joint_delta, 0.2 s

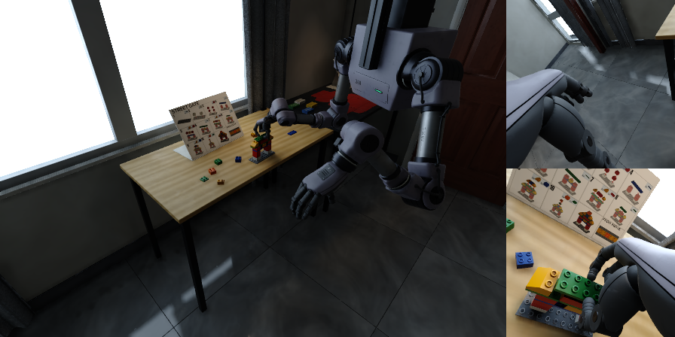R joints -12 12 116 -22 -88 70, 369 -409 123, 6 3 -100, 39 -92 -1, 14, tips 14 27 109, 23 66 111, 5 45 63, -12 43 56, -28 40 51. L joints 8 26 131 23 -99 17, 460 340 288, 0 0 -100, -100 0 0, 96, tips 15 12 123, 26 -105 124, 5 -106 125, -16 -106 122, -40 -102 103. Torso joints 533. Base. Camera 777 843 789, -23 -80 -55, -96 28 -1

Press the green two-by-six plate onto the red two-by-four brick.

R500499497499503500486t506526484i498475483m500500501r500500500l500500500 B500500500
